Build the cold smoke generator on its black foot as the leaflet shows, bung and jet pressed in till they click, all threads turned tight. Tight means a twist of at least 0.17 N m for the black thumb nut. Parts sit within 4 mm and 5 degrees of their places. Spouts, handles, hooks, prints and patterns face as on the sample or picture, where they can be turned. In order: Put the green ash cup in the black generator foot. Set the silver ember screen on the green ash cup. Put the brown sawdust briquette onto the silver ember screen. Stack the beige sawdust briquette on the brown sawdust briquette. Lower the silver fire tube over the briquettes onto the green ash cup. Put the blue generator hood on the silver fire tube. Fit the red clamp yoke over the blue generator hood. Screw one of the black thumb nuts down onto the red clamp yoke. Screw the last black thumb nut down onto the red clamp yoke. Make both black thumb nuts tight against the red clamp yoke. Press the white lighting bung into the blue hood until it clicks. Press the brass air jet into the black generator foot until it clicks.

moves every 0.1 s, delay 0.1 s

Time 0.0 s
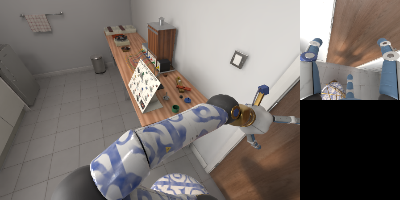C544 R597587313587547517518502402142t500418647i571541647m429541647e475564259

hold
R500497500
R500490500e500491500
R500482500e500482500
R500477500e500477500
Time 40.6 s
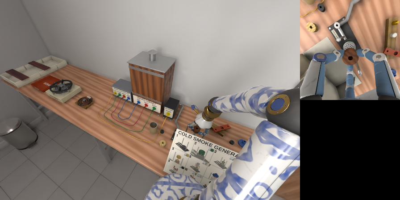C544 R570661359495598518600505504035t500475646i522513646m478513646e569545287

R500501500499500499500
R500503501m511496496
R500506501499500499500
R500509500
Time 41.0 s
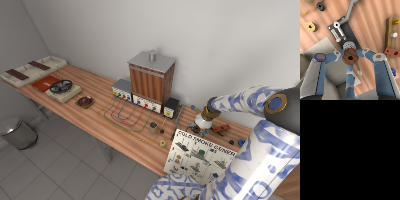C544 R570662359496598517600504504035t500475646i523513646m478513646e569545288

R499515500
R500519500
R500521500
R500522499
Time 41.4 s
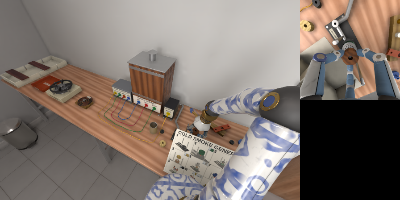C544 R570669359496599516600504503035t500475646i523513646m478513646e570548292

R500520499
R500517500
R500512500
R500507500
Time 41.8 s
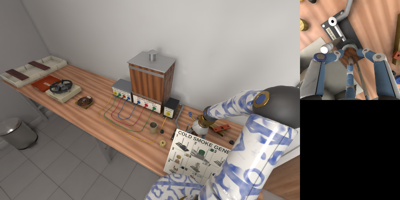C544 R570678359496599516600504504035t500475646i523513646m478513646e572552298

R500503499
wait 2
Rt500505498i492496497m507496497
Rt500502499i497498499m503499499
Rt500499500i501500500m499500500
Rt500499500i501501500m499501500
Rt500498500i501501500m498501500
Rt500498500i502501500m498501500
Rt500494500i505503500m495503500
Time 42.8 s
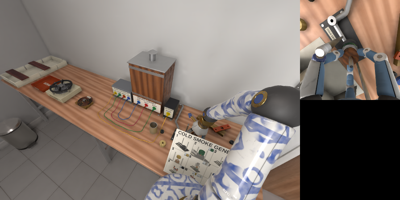C544 R570679359496599516600504504040t500474646i525514646m476514646e572552299

Rt500493500m495503500
Rm495502500
Rt500496500
hold
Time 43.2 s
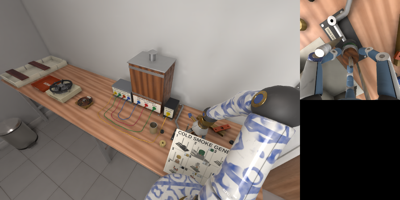C544 R570679359496599516600504504053t500465646i530517646m470517646e572553299

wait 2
R500495500
R500489500
R500478500
R500468500e496487480
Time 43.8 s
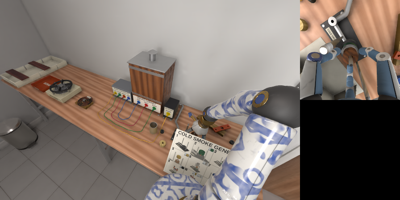C544 R570677359496599516600504504053t500465646i530517646m470517646e571551297

R500459500e493484475
R500454501t500497500i503502500m497502500e488483474
R494456503501500500500e484484477
R487463506504500499500
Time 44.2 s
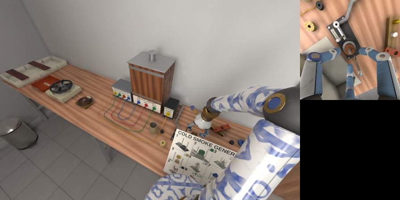C544 R569657359496598517600503503056t500464646i531518646m469518646e566543285

R475473511507500498500
R464483516509501498500
R457494519509501497500
R455503520508501497500
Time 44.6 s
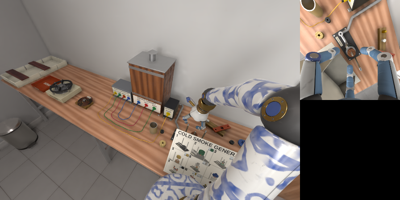C544 R557647365500596528600500503060t500462646i533519646m467519646e556539282

R456513520505500497500
R458522517501500497500
R463531511496501497500e488515537
R467537503493501497500e489518538
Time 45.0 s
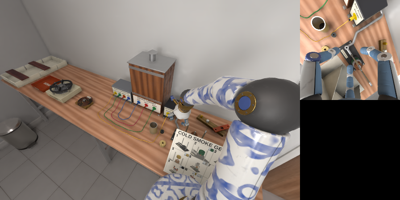C544 R541653372504595532600495502060t500462646i533519646m467519646e550541290

R472540493492501497500
R476540484492501497500
R480538476493501497500
R483536472494501497500
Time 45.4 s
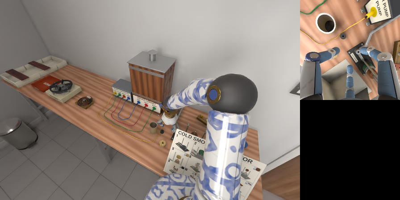C544 R527672368509598520600491501060t500462646i533519646m467519646e542550307

R486531473495501497500
R489525476496500498500
R493517482497500498500
R496510490
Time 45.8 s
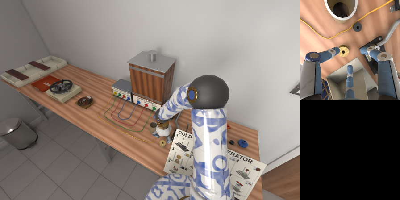C544 R522684358513598514599487501060t500462646i533519646m467519646e535553311

R498505495
hold
hold
hold
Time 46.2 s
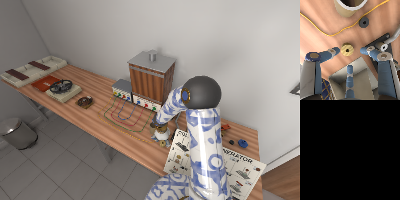C544 R521686355514598513599486501060t500462646i533519646m467519646e532555312

R500502500
R499506500e503504505
R499511500500500501500e501508509
R500516501e495510510
R500518500
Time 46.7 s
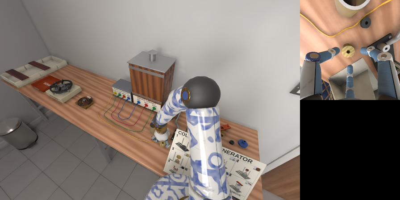C544 R520690355513598512599487501060t500462646i533519646m467519646e532558315

R499517500
R500512500
R500508500
hold
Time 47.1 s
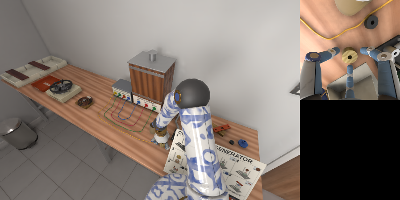C544 R520696355513598512599487501060t500462646i533519646m467519646e529561318

hold
hold
Rt500504500i496498500m504498500
R500500500
Ri496498500
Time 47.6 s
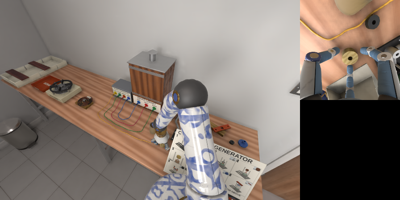C544 R520697355513598512599487501059t500463646i533519646m468519646e528561318

Rt500504500i496498500m504498500
Ri496497500m504498500
Rt500504500i496497500m504498500
Rt500504500i496497500m504498500
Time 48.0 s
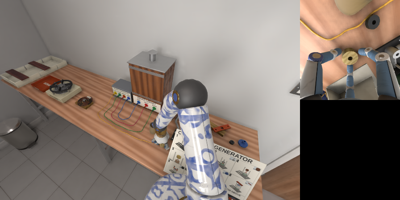C544 R520697355513598512599487501048t500468646i527516646m473516646e528561318

Ri496498500m503498500
Rt500504500i496498500m503498500
Rt500504500i496498500m503498500
Ri496498500m504498500
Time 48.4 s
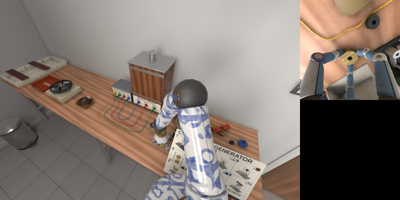C544 R520697355513598512599487501037t500473646i522513647m477514647e528561318

Rt500501500i497498499m502498499
Rt500504498i493496497m507496497
Rt500507497i489493495m510494495
Rt500508497
hold
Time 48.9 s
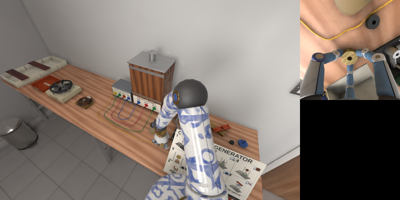C544 R520697355513598512599487501035t500473646i521512646m478513646e528561318

hold
R500495500
R501488500
R503478503
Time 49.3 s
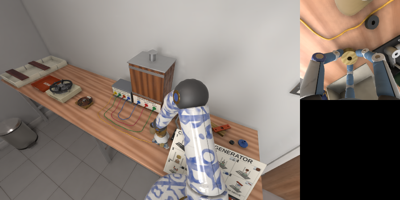C544 R520695355513598513599487501035t500473646i521512646m478513646e529560317

R506470508
R511463515
R516459521
R519459524
